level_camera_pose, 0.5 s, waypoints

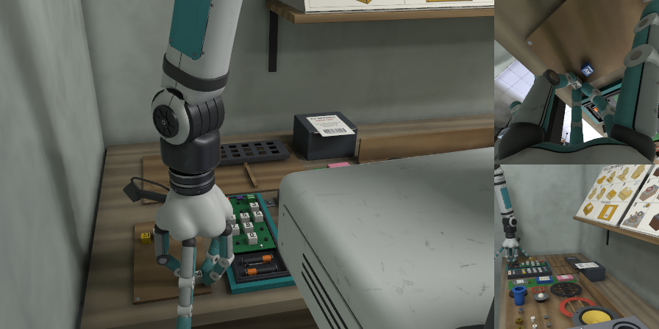R -72 446 517, 0 100 0, 97 0 25, 15, tips 0 -16 147, 111 -36 131, 9 12 147, -9 12 147, -109 -35 133. Base. Camera 1289, 0 46 89, 100 0 0
R482612379500600500597500525015t500500500i500500500m500500500r500500500l500500500 B500500500

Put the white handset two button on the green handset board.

R483603383501600500580499560000t500503498i498501502m499499499r501499499l500500499
